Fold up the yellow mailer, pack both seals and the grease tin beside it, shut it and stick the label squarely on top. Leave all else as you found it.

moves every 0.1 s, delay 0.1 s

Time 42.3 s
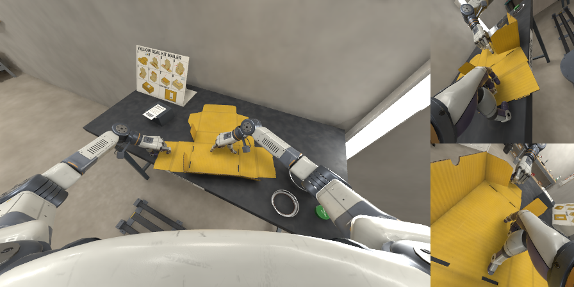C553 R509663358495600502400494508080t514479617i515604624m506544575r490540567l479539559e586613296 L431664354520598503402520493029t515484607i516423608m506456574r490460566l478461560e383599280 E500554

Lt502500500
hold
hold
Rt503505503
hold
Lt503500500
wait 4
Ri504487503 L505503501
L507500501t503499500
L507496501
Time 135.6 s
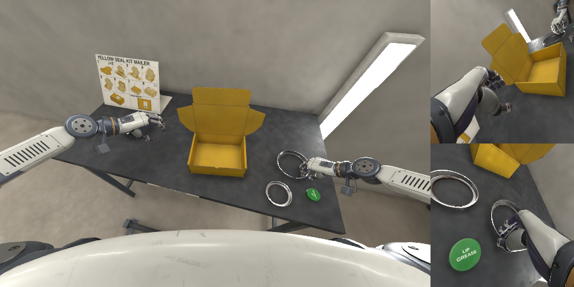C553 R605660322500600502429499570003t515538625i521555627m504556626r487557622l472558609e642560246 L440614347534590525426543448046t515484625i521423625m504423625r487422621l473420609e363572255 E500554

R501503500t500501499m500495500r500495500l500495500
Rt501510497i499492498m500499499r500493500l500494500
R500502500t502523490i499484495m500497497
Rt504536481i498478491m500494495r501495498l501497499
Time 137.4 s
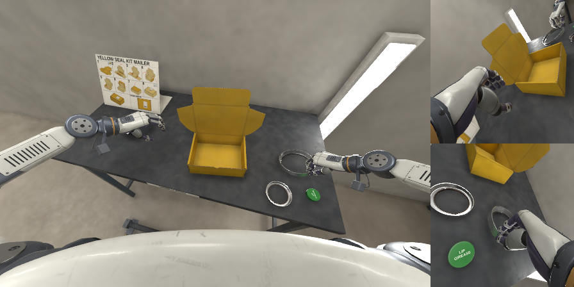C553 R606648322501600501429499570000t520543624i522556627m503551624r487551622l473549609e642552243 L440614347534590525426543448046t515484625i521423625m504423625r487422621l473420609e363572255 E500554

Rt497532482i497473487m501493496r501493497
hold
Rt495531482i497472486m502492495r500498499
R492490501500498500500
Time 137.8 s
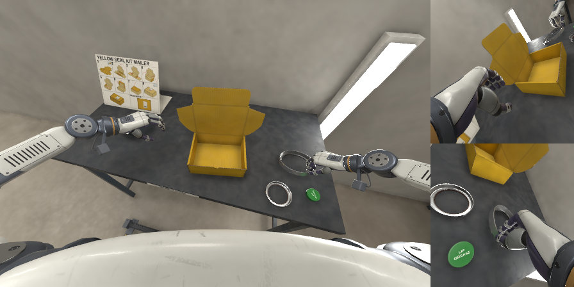C553 R605648322500600502429499570000t520545623i521556627m503552624r488547620l473549609e642552242 L440614347534590525426543448046t515484625i521423625m504423625r487422621l473420609e363572255 E500554

R478475503500495500500
R466464505500493500500
R462460505500492500500t493530483i497471486
R463460505500492501500
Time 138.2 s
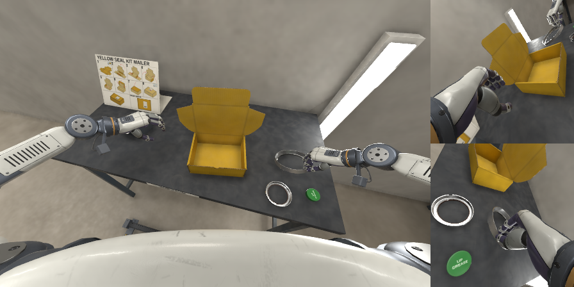C553 R597639323501600501425500566000t520545623i522557627m505553624r487548621l473549609e642551242 L440614347534590525426543448046t515484625i521423625m504423625r487422621l473420609e363572255 E500554

R463460505501492501500
R462461505501492501500
R461464506500492500500t492530483m499490494
R457469506500493500500
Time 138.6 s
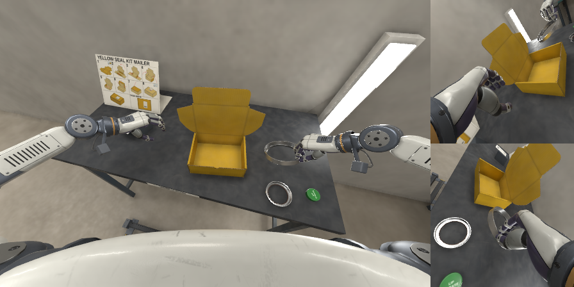C553 R580621325500600502417499555000t520545623i521557627m505553624r487548621l473549609e642556246 L440614347534590525426543448046t515484625i521423625m504423625r487422621l473420609e363572255 E500554

R453476507500494501500e495523532
R450484507500495501500t491529483m502489493r501497499
R449491507501496501500
R447496506501497501500
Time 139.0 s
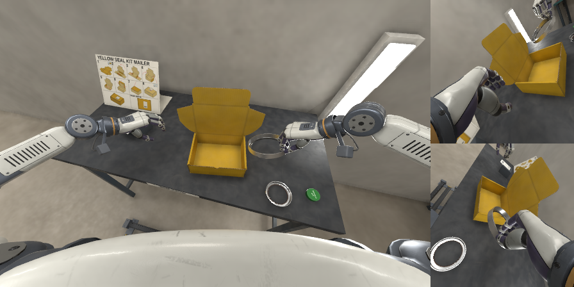C553 R560612328500600501412500548000t519544623i521557627m504553624r487548621l473549609e638567262 L440614347534590525426543448046t515484625i521423625m504423625r487422621l473420609e363572255 E500554

R447498506501498501500t490530483m500490494
R447499507501498501500
R446499507500498500500
R447500506500498500500
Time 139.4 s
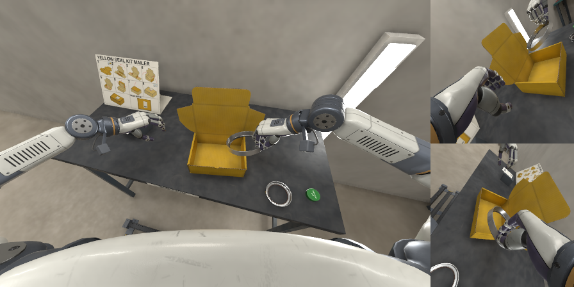C553 R537612331500600501411499545000t519544624i521556627m506553625r488548621l473549609e627578282 L440614347534591525426543448046t515484625i521423625m504423625r487422621l473420609e363572255 E500554

R447500506501498501500e464515542 L500500500
R453507507501498501500
R463519508501498501500
R477530508
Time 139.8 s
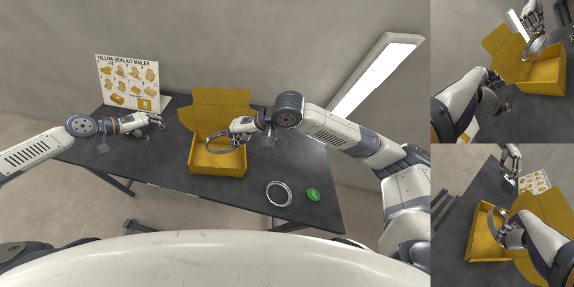C553 R518613333500600501410499543000t519544624i521556627m506553625r488548621l473549609e615583295 L440614347534590525426543448046t515484625i521423625m504423625r487422621l473420609e363572255 E500554

R490538508
R498539506
R500538503
R499535501
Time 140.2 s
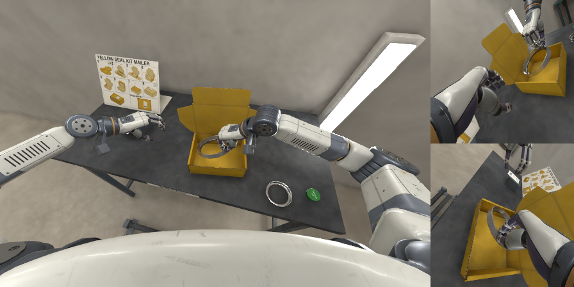C553 R511629337500600501409499542000t518544624i521556627m506553625r488548621l473549609e609593295 L440614347534590525426543448046t515484625i521423625m504423625r487422621l473420609e363572255 E500554

R498534501
R500532500
R504529498
R506526497m498489493r501496498
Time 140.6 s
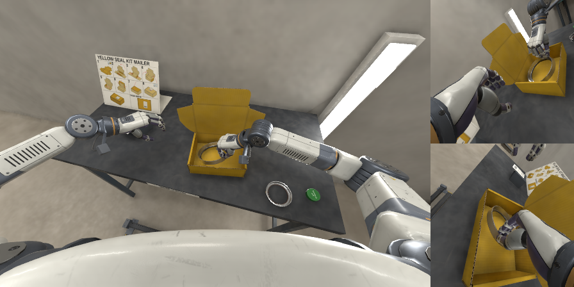C553 R511644337500600501409499542000t518544624i521556627m506553625r488548621l473549609e608598291 L440614347534590525426543448046t515484625i521423625m504423625r487422621l473420609e363572255 E500554

R506522498
R505520498
R504519498i498474487m502489494
R502517499
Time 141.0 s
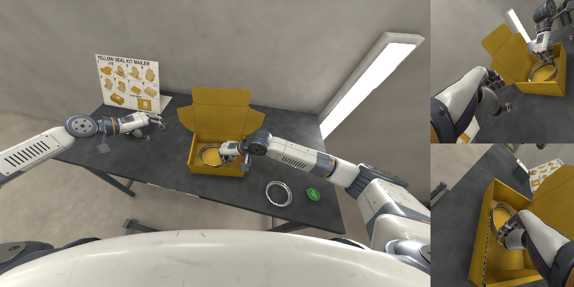C553 R513653336499600502409498542000t517542624i521554626m502551623r488548621l473549609e609601288 L440614347534590525426543448046t515484625i521423625m504423625r487422621l473420609e363572255 E500554

R502516499
R502513499499500499500t492534481m502492495r500499500
R502508500r500501501
hold
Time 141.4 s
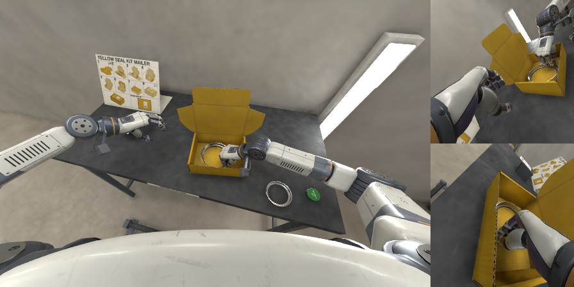C553 R514658336500600503409498541000t517541625i520554626m503549622r488546619l473549609e609602288 L440614348534590525426543448046t515484625i521423625m504423625r487422621l473420609e363572256 E500554

hold
Rm501494496r501498499
R501505500e501497501 L500501501
Re500495500 Le500496500
Re498494498 Le501493500
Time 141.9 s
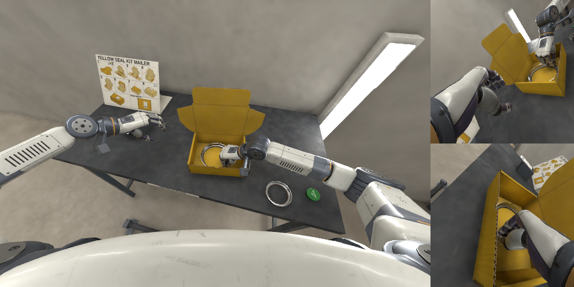C553 R514659336500600502409499542000t517541625i520554626m504550622r488549621l473549609e608602288 L440615348534590525426543448046t515484625i521423625m504423625r487422621l473420609e363572256 E500554

Rt492535480m501494497r500499500e497492497 L500501501e501491500
Re497490497 Le502490500
Re497490497 Le502490500
R501504500m500494498r500498499e497491497 L500500501e502492500
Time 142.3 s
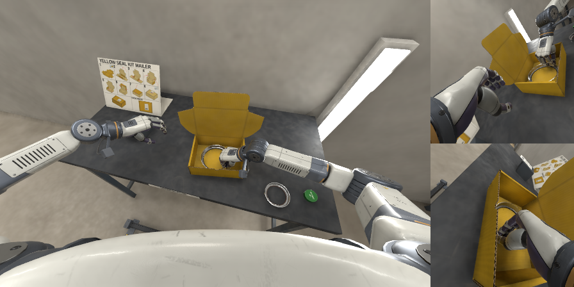C553 R514664336500600502409499542000t517541625i520554626m505550622r488549621l473549609e608604287 L440620348534590525426543448046t515484625i521423625m504423625r487422621l473420609e363574256 E500554

Re498494498 Le501494500
L500500501
hold
hold
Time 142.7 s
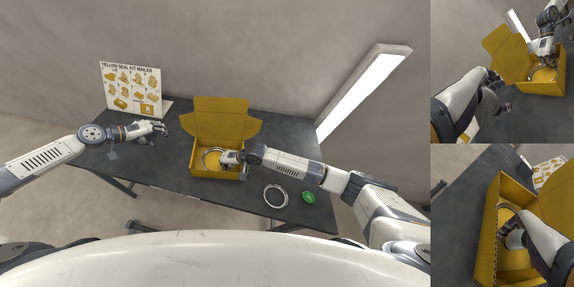C553 R514668336500600502409499542000t517541625i520554626m504550623r488549621l473549609e607605287 L440624348535590525426543448046t515484625i521423625m504423625r487422621l473420609e364576256 E500554

hold
R502507503498500500500t497521491i499484493m500496498
R504508504497500500500t499504499i500497499m500499500r500499500 L499500502499500500500
R504506504t500498500i501502500m500502500r500502500l500502500
R503500503t500496500i501504500m500504500r500504500l500504500
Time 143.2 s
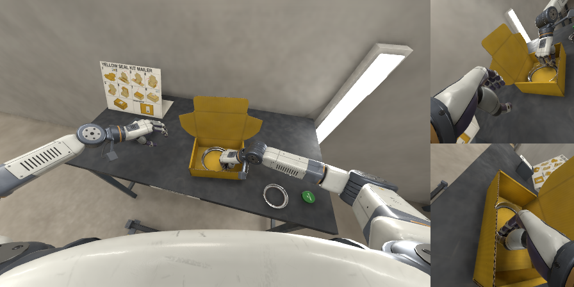C553 R514668337499600501409499542000t517541625i518554626m504550623r488549621l473549609e606605288 L440624348534590525426543448046t515484625i521423625m504423625r487422621l473420609e364576257 E500554

R501478502t499492499i500508499m500509500r500507500l500509500
R501456500t498483498i500517499m500514501r500516500l499518501
R502447496t498486499i501512499m500513502r500513500l499515500
R505450492t499492500i501506500m500509502r500509500l500509500
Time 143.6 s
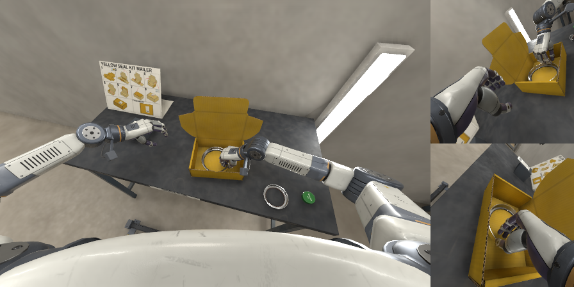C553 R515660337500600500409500542014t517532624i520563626m504559623r488557621l472559609e608601288 L440624348534591524426542447046t515484625i521423625m504423625r487422621l473420609e364576256 E500554

R514462482r500506500l501506499
R525476470
R532488462499501500500i500499500m500501500l500503500
R533495458
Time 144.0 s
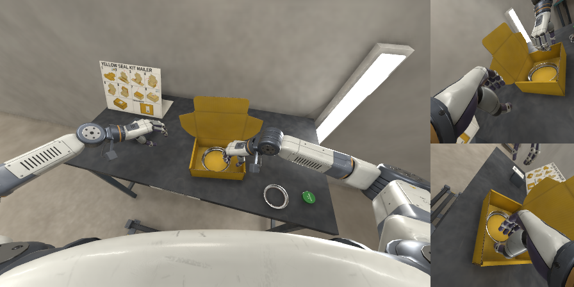C553 R523643327500600500409500542030t516524624i521569626m504568625r488569621l473571609e621592280 L440624347535591524426542447046t515484625i521423625m504423625r487422621l473420609e364576256 E500554

R533499457
R533499459499501499500 L499500500
R533500460
R535501461500502500500
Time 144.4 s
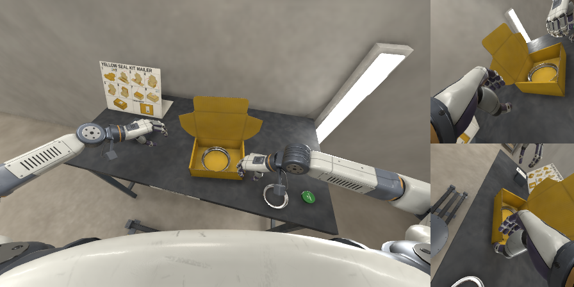C553 R537642310500600499410500544030t516524624i521569626m504569625r488570621l473571609e634581264 L440624348535591525426542447046t515484625i521423625m504423625r487422621l473420609e364576256 E500554

R539503464500505500500
R543506469499507500500
R546511478499510500500
R548515486500513500500
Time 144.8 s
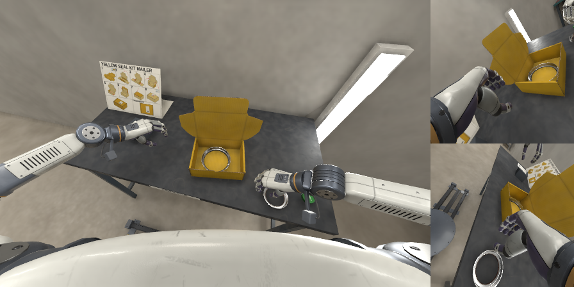C553 R554644296500600499414500550030t516524624i521569626m504569625r488570621l473571609e641560246 L440624348535591525426542447046t515484625i521423625m504423625r487422621l473420609e364576256 E500554

R548518492500515500500
R544522495500515500500
R532530497500511500500
R519535498500506500500
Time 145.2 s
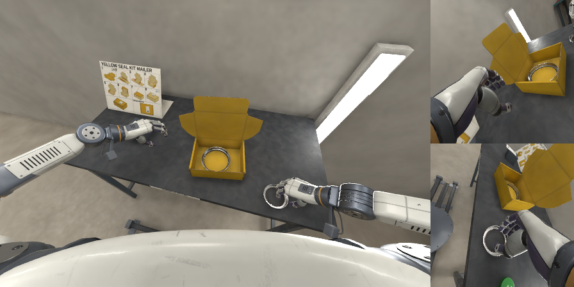C553 R572650292500600500425500566030t516524624i521569626m504569625r488570621l473571609e642550241 L440624348535591525426542447046t515484625i521423625m504423625r487422621l473420609e364576256 E500554

R508524499
R502509501
hold
hold
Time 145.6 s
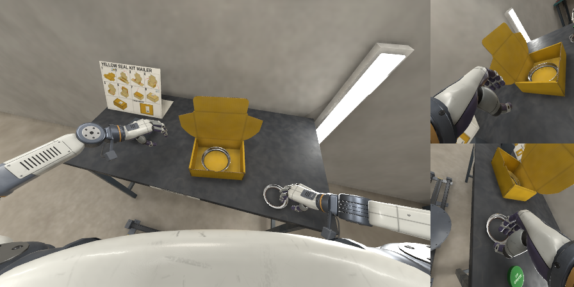C553 R576660292499600500428500570030t516524624i521569626m504569625r488570621l473571609e642554242 L440624348534591525426542447046t515484625i521423625m504423625r487422621l473420609e364576256 E500554

hold
hold
R500511499t499505500i500494500m500495500r500496500l500495500
R500522498500501499500
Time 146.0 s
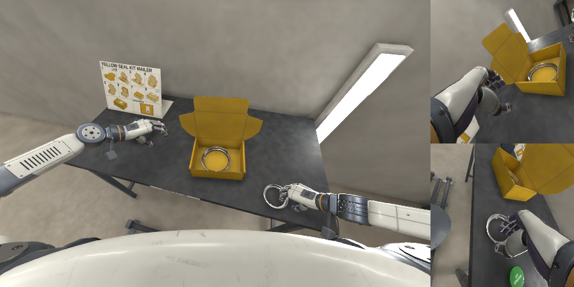C553 R576660292500600500428500570030t516524624i521569626m504569625r488570621l473571609e642554242 L440624348534591525426542447046t515484625i521423625m504423625r487422621l473420609e364576256 E500554

R500524499i500494500r500496500l500495500
R500519500t500504500i500494500m500495500r500496500l500495500
R500511500t500504500i500494500m500495500r500496500l500495500
R500505500i500494500m500495500r500496500l500495500
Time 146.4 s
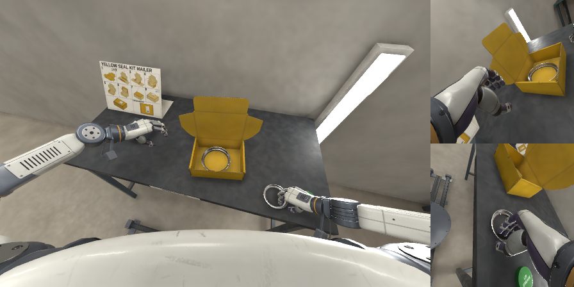C553 R576669292500600500429501570018t515529624i521562626m504563625r488565621l472565609e642561245 L440624348534591525426542447046t515484625i521423625m504423625r487422621l473420609e364576256 E500554

R500502500t500504500i500494500m500495500r500496500l500495500
Rt500504500i500493499m500495500r500496500l500495500
R501503499t500504500i500493499m500495500r500496500l500495500
R501504499t500504500i500496499m500495500r500496500l500495500
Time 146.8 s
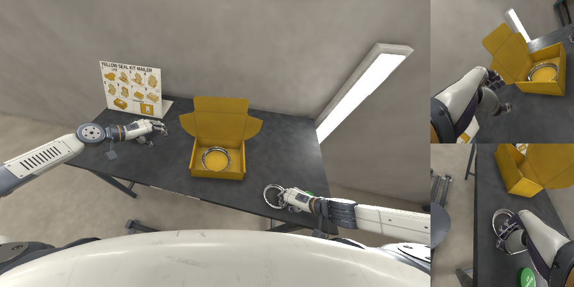C553 R576670292500600500429500570005t515535624i521554626m504556625r488559621l472558609e642562245 L440624348534591525426542447046t515484625i521423625m504423625r487422621l473420609e364576256 E500554

Rt501500500i500499500m500497500r500495500l500494500
Rt501514495i500493497m500498498r500491500l500495500
Rt503527488i499486493m501495496l500496500
Rt504536481i498480490m501493495
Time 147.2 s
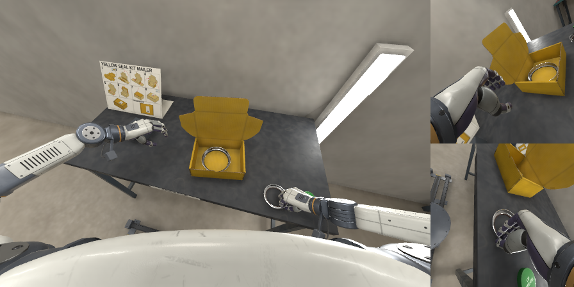C553 R576670292500600500429500570001t515536624i521552625m504552624r488552622l472552609e642562245 L440624348534591525426542447046t515484625i521423625m504423625r487422621l473420609e364576256 E500554

Rt504534482r501494497
Ri498480490m500495498r501493496
hold
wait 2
R501502500
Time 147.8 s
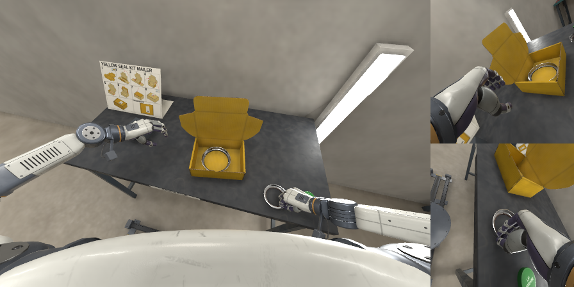C553 R576670292500600500429500570000t516538623i521552625m504549623r487551622l472550609e642562245 L440624348535591525426542447046t515484625i521423625m504423625r487422621l473420609e364576256 E500554

R501496500
R501486500
R500472500
R499465500
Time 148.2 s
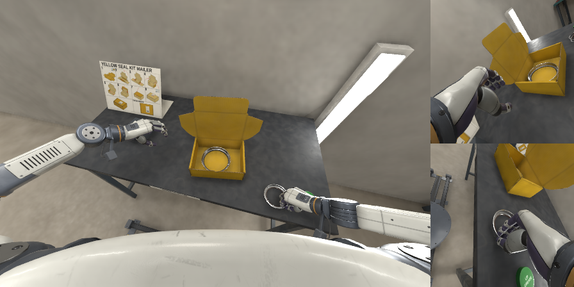C553 R576666292500600500429501570000t516539623i521553625m504550623r487551622l472550609e642558243 L440624348534591525426542447046t515484625i521423625m504423625r487422621l473420609e364576256 E500554

R499475499t502531484i498477489
R500490500
Rm501493495r501497499
hold
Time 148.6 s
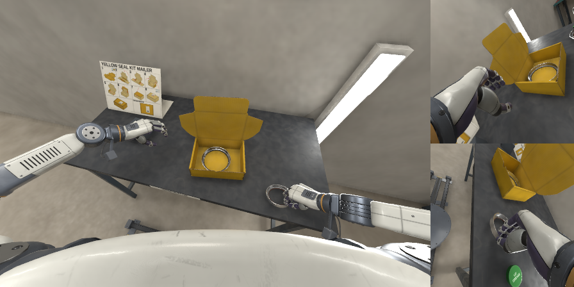C553 R576658292501600500429501570000t517540623i521554626m504551624r488549621l472550609e642553241 L440624348535591525426542447046t515484625i521423625m504423625r487422621l473420609e364576256 E500554

hold
hold
R495489510500497500500
R490479521500495500500
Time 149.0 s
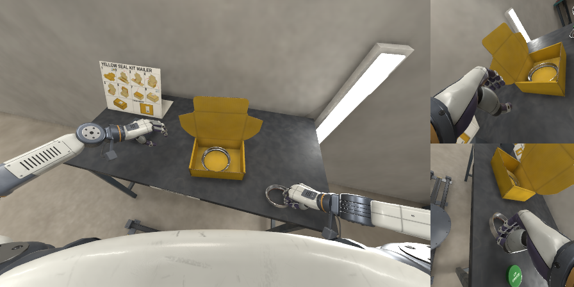C553 R576658292501600499429501570000t517540623i521553626m505551624r488550621l472550609e642553241 L440624348534591525426542447046t515484625i521423625m504423625r487422621l473420609e364576256 E500554

R487473526500494500500
R485469530500492500500
R482465535500491500500t501530485m499491495r500495498
R480463536500491501500
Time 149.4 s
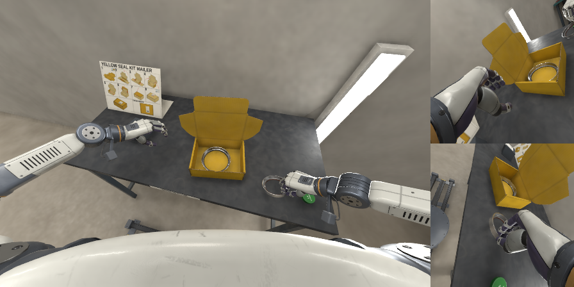C553 R570646304501600500422501562000t517540623i521553626m505551624r488550621l472550609e642556244 L440624348534591525426542447046t515484625i521423625m504423625r487422621l473420609e364576256 E500554

R478464536500491501500
R473468535500491501500
R465474533500492500500
R458483529500495500500
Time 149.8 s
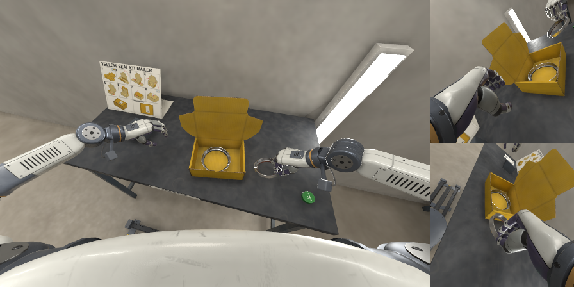C553 R560631319500600499414500551000t516539623i521553626m503550623r487549621l472550609e639570256 L440624348534591525426542447046t515484625i521423625m504423625r487422621l473420609e364576256 E500554

R452490525501496500500
R449496521501497500500
R448499519500497500500
R447500519t500530485i498477488r501495498
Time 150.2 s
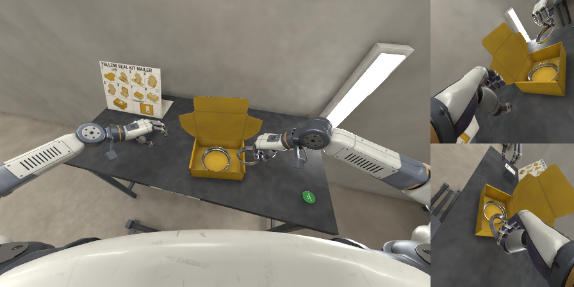C553 R542628328501600500411501547000t516539623i521553626m503550623r487549621l472550609e631583271 L440624348534591525426542447046t515484625i521423625m504423625r487422621l473420609e364576256 E500554

R447500519501498500500
R448502519501497500500
R452506518
R466519516501499501500
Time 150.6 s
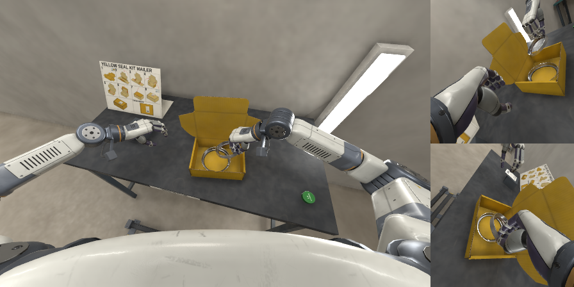C553 R517628337501600499410501543000t516539623i520553626m503550623r487548621l472550609e608596293 L440624348534591525426542447046t515484625i521423625m504423625r487422621l473420609e364576256 E500554

R481533513501499501500
R493540509
R499540505
R501539502
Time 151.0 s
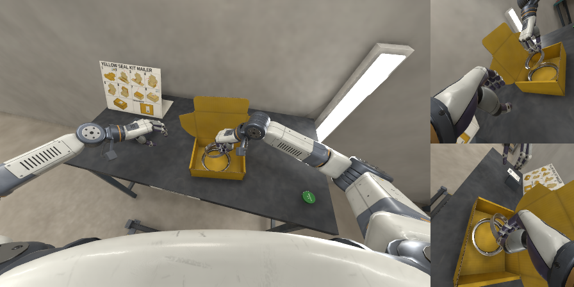C553 R509642342501600499409501542000t516539623i520553626m503550623r487548621l472550609e602602293 L440624348534591525426542447046t515484625i521423625m504423625r487422621l473420609e364576256 E500554

R501538501t499530485i499477488
R501536500
R501533499
R502528499
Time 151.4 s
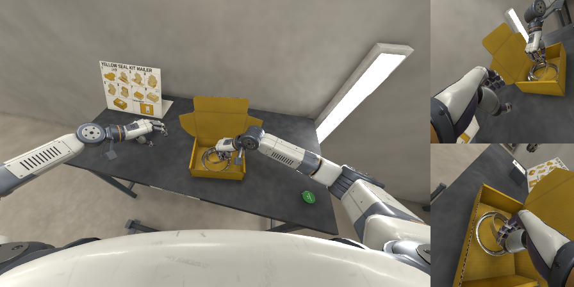C553 R509658343501600500409501542000t516539623i520553626m503550623r487549621l472550609e600608290 L440624348534591525426542447046t515484625i521423625m504423625r487422621l473420609e364576256 E500554

R502523499
R502520499
R501517499
R500510500
